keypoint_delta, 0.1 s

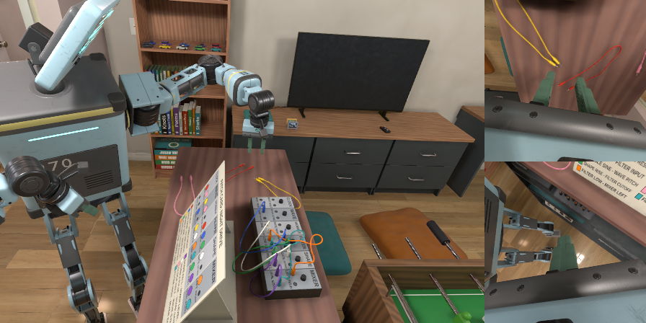R -377 596 610, 33 85 41, 77 0 -63, 0. L 92 595 981, 1 100 9, -100 0 10, 36. Base. Camera 781, 4 55 83, 100 -7 0

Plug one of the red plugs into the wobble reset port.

R500500500497500503504500497 L486518513503487554503487557 B500500500
